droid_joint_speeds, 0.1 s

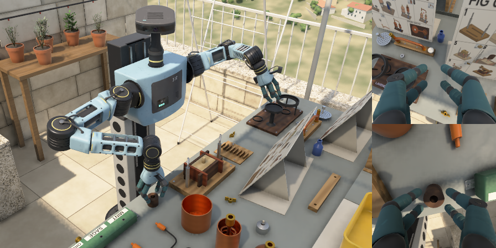R joints 69 91 -84 138 -101 80 -27, 312 -310 48, -1 0 -100, -27 -96 0, 43, tips 19 -30 131, 19 30 131, -19 29 131, -19 -30 131. L joints 116 92 -97 132 -107 89 -35, 437 385 240, 51 21 -83, 31 -95 -5, 24, tips 18 20 131, 19 -20 131, -19 -21 131, -19 21 131. Torso joints 606. Base. Camera 1037 -1055 1008, -52 67 -53, 78 62 3

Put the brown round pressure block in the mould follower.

[-0.06, -0.01, -0.04, -0.04, -0.07, -0.07, -0.01, 0.60, 0.000, 0.000, 0.000, 0.000, 0.000, 0.000, 0.000, 0.000, 0.000, 0.000, 0.000, 0.000, 0.00, 0.00, 0.00, 0.00, 0.00, 0.00, 0.00, 0.78, 0.000, 0.000, 0.000, 0.000, 0.000, 0.000, 0.000, 0.000, 0.000, 0.000, 0.000, 0.000, 0.000, 0.000, 0.000, 0.00]
